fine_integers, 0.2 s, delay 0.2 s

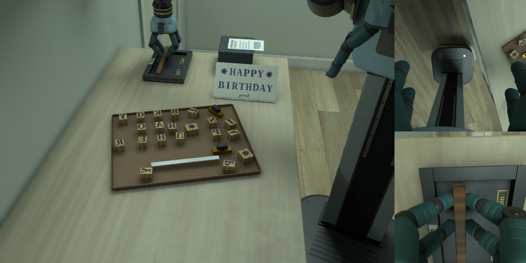R 0 -730 37, -8 -3 -100, -33 94 0, 8, tips 19 -12 129, 19 11 130, -19 12 130, -19 -12 130. L 404 -80 326, 0 0 -100, 0 -100 0, 112, tips 19 66 131, 19 -66 131, -19 -66 131, -19 66 131. Base. Camera 1010 -82 629, -70 -37 -61, -47 88 1
50,-73017,3676,5104,-30163,266,759,1861,-1249,12942,1857,1131,12987,-1857,1182,13011,-1857,-1192,13023,40364,-7985,32647,-31397,-2,23,11170,1856,6611,13104,1857,-6607,13105,-1857,-6607,13104,-1857,6614,13101,0,0,0

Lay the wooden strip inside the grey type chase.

-29,-73086,2393,5226,-30896,69,0,1858,480,12086,1857,-1661,11292,-1857,-1718,11214,-1857,1793,11225,40386,-7997,32640,-31406,-3,13,11170,1856,6611,13104,1857,-6607,13105,-1857,-6607,13104,-1857,6614,13101,10,17,3
